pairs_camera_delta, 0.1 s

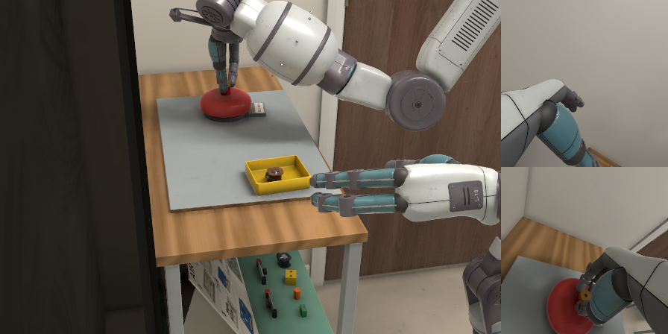R -60 -199 1513, -1 88 48, 18 -48 86, 14, tips 21 41 153, 34 75 154, 9 75 153. L 146 14 849, -63 -7 77, 77 -17 61, 119, tips 21 13 152, 30 -130 154, 6 -130 154. Base. Camera 684, 0 -86 -51

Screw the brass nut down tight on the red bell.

R: position x=+2 y=-1 z=+0 rotation rx=+0.5 ry=+1.1 rz=-0.1 grip=-14 thumb thumb_x=+2 thumb_y=+21 thumb_z=-7 index index_x=-3 index_y=-11 index_z=-3 middle middle_x=+0 middle_y=-9 middle_z=-3 | L: position x=+1 y=-1 z=+0 rotation rx=+0.0 ry=+0.0 rz=+0.1 | base forward=+0 left=+0 turn_left=+0.0
